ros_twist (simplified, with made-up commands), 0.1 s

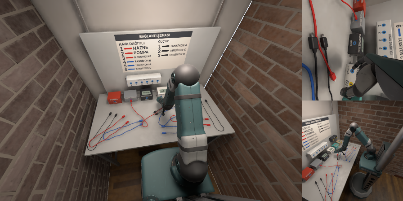R 604 -23 72, 43 -50 -76, 76 65 1, 44, tips 15 6 124, 15 87 125, 7 44 74. Base. Head -7 50. Camera 16 164 811, 64 -8 -77, -12 -99 0

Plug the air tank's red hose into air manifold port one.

twist: {linear: {x: 0.006, y: -0.005, z: 0.018}, angular: {x: 0.00, y: 0.00, z: 0.00}}
gripper: {position: 0.043}
thumb: {thumb_x: 0.000, thumb_y: 0.000, thumb_z: 0.000}
index: {index_x: 0.000, index_y: 0.000, index_z: 0.000}
middle: {middle_x: 0.000, middle_y: 0.000, middle_z: 0.000}
cmd_vel: {linear: {x: 0.000, y: 0.000}, angular: {z: 0.00}}
head: {pan: 0.00, tilt: 0.00}
